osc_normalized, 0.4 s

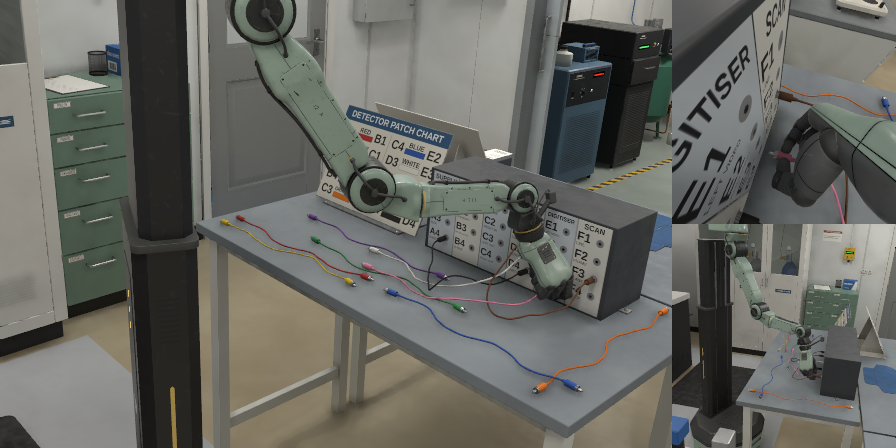R 745 -63 41, 24 43 -87, 27 -89 -36, 1, tips 22 41 128, 25 67 130, 8 54 77, -13 51 67. Base. Camera -266 -1411 831, 32 87 -37, 95 -32 4

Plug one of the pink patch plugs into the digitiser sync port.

[0.030, 0.006, 0.002, -0.009, 0.017, 0.007, 1.00, 0.015, 0.052, -0.029, 0.006, -0.047, -0.021, 0.000, 0.000, 0.000, 0.000, 0.006, 0.000, 0.000, 0.000, 0.000]
